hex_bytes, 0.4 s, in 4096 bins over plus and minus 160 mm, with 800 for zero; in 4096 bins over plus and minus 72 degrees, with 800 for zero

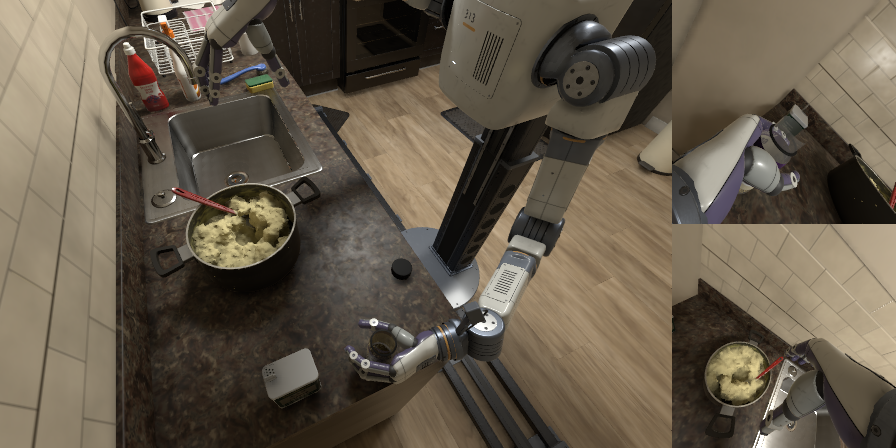R -147 265 485, 0 100 0, -92 0 -39, 96, tips 15 -12 123, 21 106 124, 4 106 125, -13 107 122, -28 104 102. L 30 588 186, -88 15 46, 46 0 89, 37, tips 15 -19 125, 21 -74 126, 4 -69 125, -12 -69 122, -28 -71 109. Camera 648, -2 79 61, 100 2 0

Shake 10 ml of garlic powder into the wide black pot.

8018008008008008000008008008008008008008008008008008008008008008008008007FF800800800C718017B3801800861800800852801800852800804859801
